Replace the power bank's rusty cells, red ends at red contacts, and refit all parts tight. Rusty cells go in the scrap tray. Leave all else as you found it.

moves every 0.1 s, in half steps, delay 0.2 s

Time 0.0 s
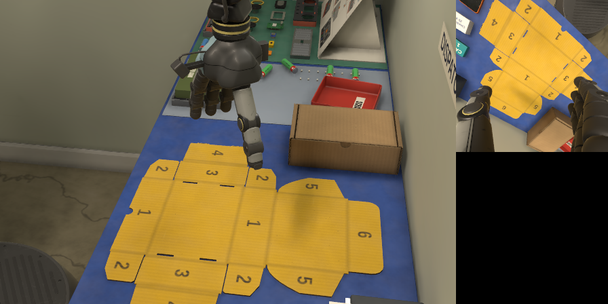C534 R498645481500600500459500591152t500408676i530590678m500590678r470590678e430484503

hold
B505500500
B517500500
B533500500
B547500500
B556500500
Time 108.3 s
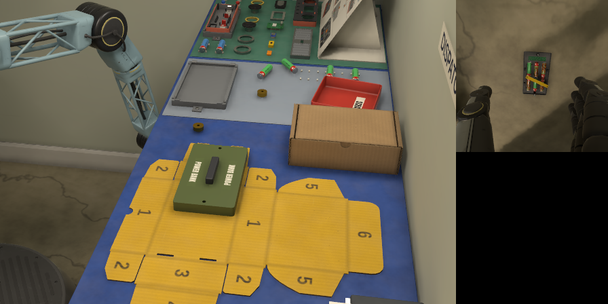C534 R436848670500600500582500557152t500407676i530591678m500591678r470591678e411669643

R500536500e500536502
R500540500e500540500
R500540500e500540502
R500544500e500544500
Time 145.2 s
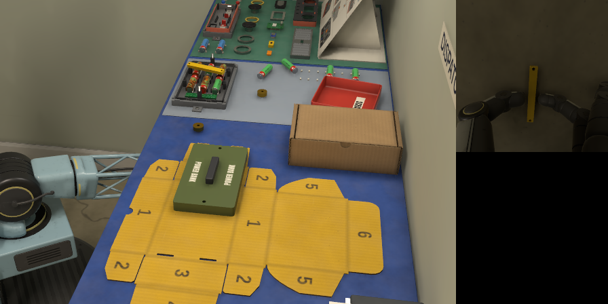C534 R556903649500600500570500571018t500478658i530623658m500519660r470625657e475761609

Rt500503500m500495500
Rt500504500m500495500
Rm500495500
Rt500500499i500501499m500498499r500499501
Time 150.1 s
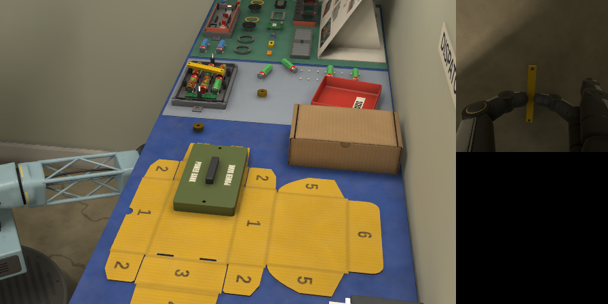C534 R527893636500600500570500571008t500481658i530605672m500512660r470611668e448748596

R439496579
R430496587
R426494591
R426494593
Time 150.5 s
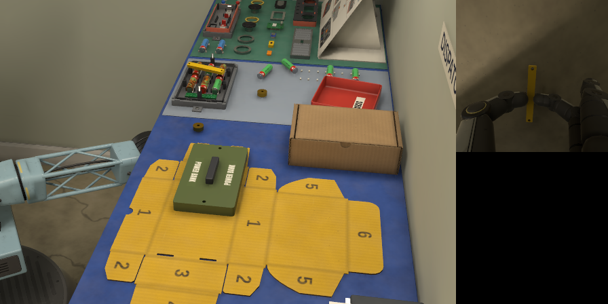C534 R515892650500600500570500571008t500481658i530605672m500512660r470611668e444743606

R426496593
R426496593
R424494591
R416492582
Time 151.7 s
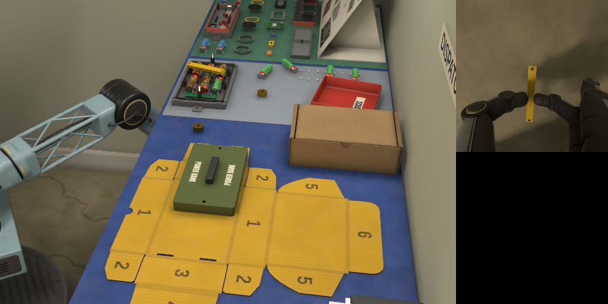C534 R461885675501600501564499577008t500481658i530605672m500512660r470611668e423714631

R425432441500482502500
R440418447498482502500
R450408450498480502500
R460398458498480502500
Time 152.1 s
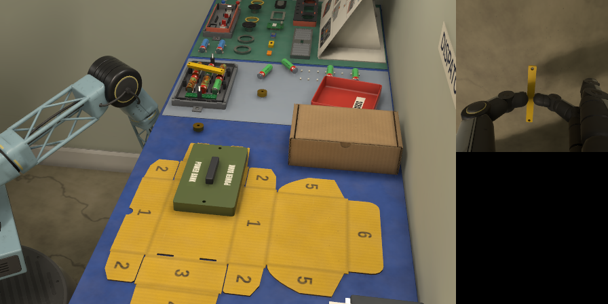C534 R446872663501600501554499584008t500481658i530605672m500512660r470611668e418695629

R466392459498480502500
R470392461498480502500
R470392461498480500500
R470392461498480500500
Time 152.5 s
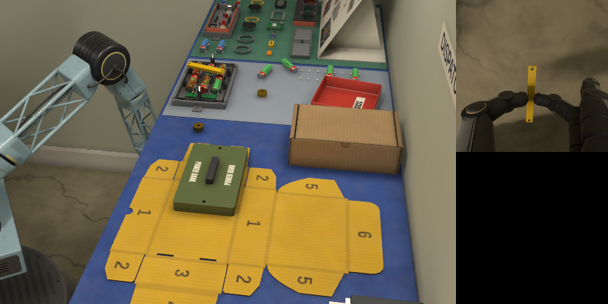C534 R438851655500600501542499591008t500481658i530605672m500512660r470611668e413674620

R468392461498480502500
R470392461498480502500
R472392461498480502500
R472396463498482502500
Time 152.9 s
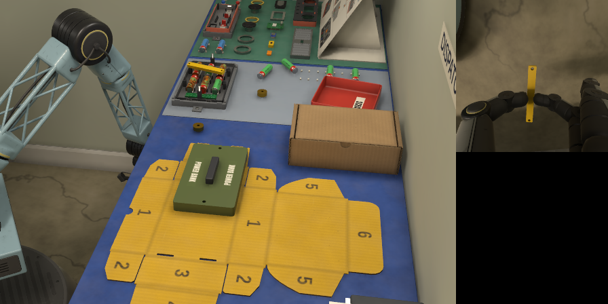C534 R431830647501600501529499596008t500481658i530605672m500512660r470611668e405654608

R474406465498484502500
R479424475498486500500
R485444481498490500500
R494470490
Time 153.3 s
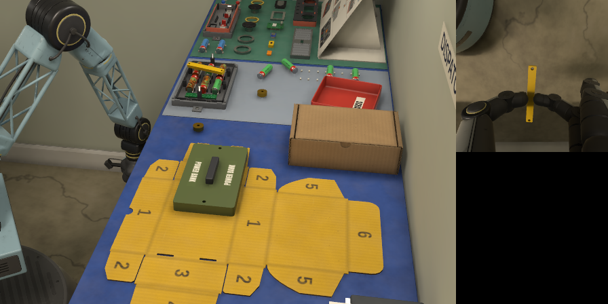C534 R426811641501600501517499599008t500481658i530605672m500512660r470611668e396640594

R500490496500498502500
hold
hold
hold
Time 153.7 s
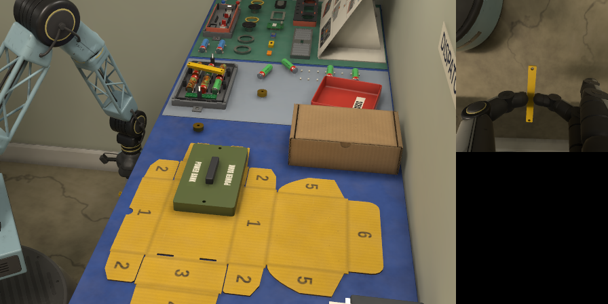C534 R425808639500600501515499599008t500481658i530605672m500512660r470611668e394637591

R500498500
hold
hold
hold
hold
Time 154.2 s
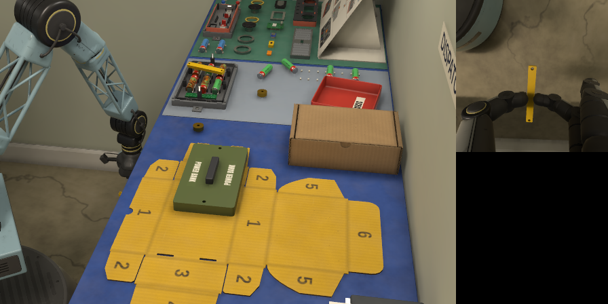C534 R425807639500600501515499599008t500481658i530605672m500512660r470611668e394637591

R500498500
R500492500e502492500
R500482500e502484500
R500474500e502474502
R500470500e500470502
R500464500e500464502
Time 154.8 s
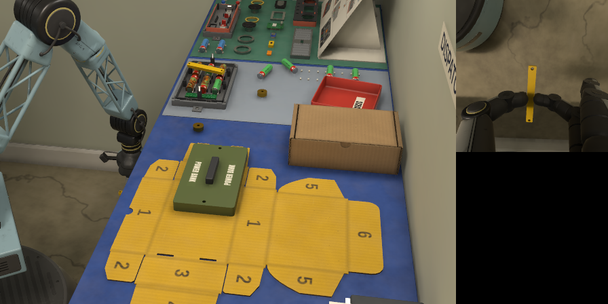C534 R425805639500600500515500599008t500481658i530605672m500512660r470611668e394634591

R500458500e500458500
R500450500e498452498
R500444500e496448494
R500444500e496450494
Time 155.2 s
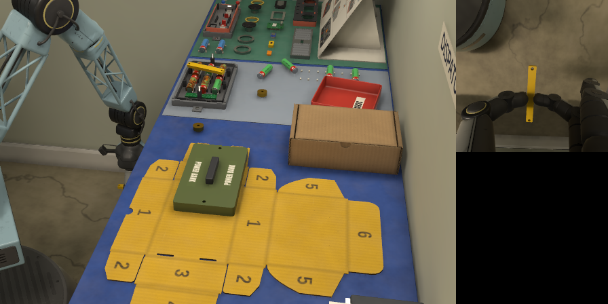C534 R425797639500600501515499599008t500481658i530605672m500512660r470611668e394626591

R500450498e498454498
R500456498e502456502
R500454500e502454502
R500450500e500452500
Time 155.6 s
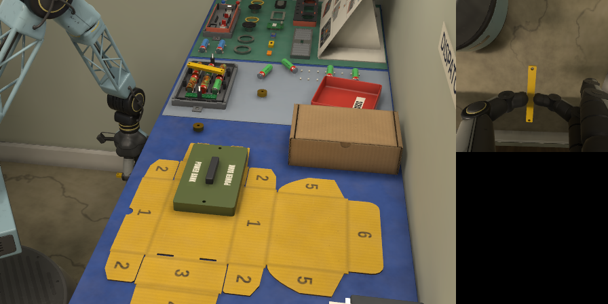C534 R425787639500600501515499599008t500481658i530605672m500512660r470611668e393616590

R500450500e500452498
R500456500e502456502
R500456500e502456502
R500454500e500454500
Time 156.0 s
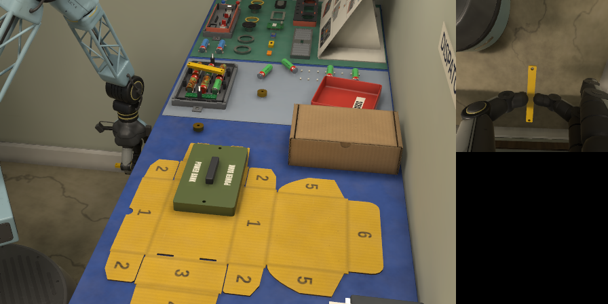C534 R425777639500600501515499599008t500481658i530605672m500512660r470611668e393606590

R500452500e500454500
R500452500e500454500
R500454500e500454502
R500452500e500454500
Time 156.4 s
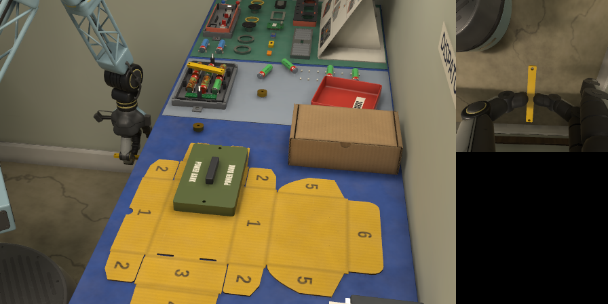C534 R425768639500600501515499599008t500481658i530605672m500512660r470611668e393597590

R500454500e500456500
R500454500e500456500
R500456500e502456502
R500454500e502454502
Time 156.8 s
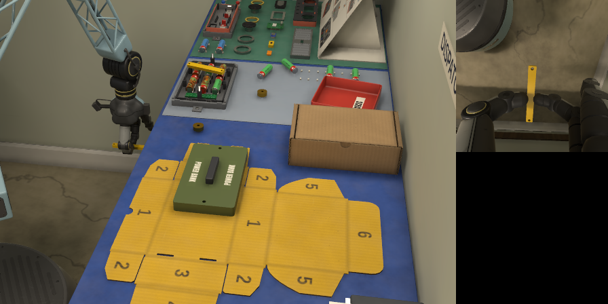C534 R425758639500600501515499599008t500481658i530605672m500512660r470611668e393588590

R500450498e500452500
R500452498e500454500
R500456500e502456502
R500456500e502456502
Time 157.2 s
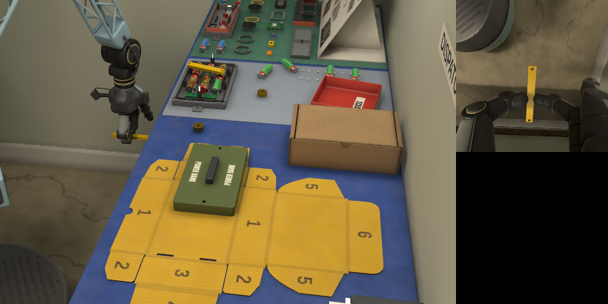C534 R425749639500600501515499599008t500481658i530605672m500512660r470611668e393578590

R500452500e500454500
R500450500e498452498
R500456500e500456502
R500456500e502456502
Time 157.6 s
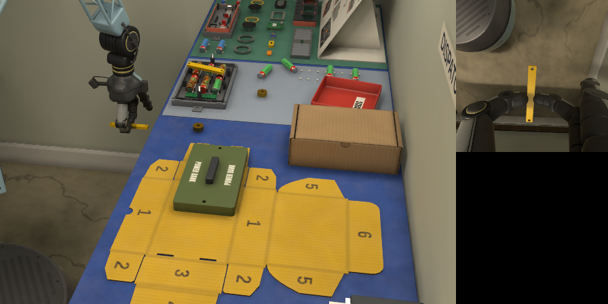C534 R425740639500600501515499599008t500481658i530605672m500512660r470611668e393569590

R500454500e500454500
R500452500e500454500
R500452500e500454500
R500454500e500454500
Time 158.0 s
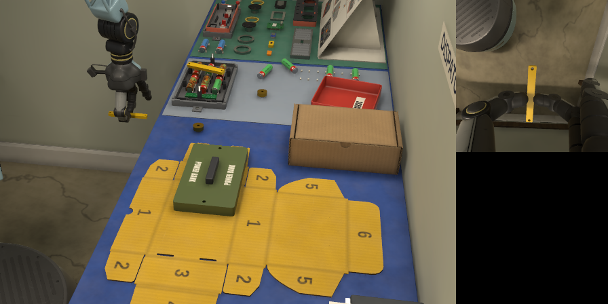C534 R425731639500600501515499599008t500481658i530605672m500512660r470611668e393560590

R500454500e500456500
R500458500e502458502
R500456500e500456500
R500456498e500458502
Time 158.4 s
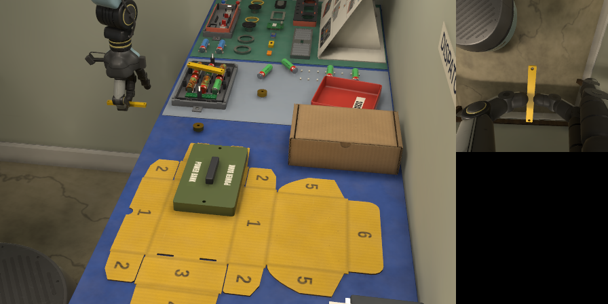C534 R425722639500600501515499599008t500481658i530605672m500512660r470611668e393551590

R500456498e500456502
R500460500e504458504
R500466500e506462508
R500472500e504470506
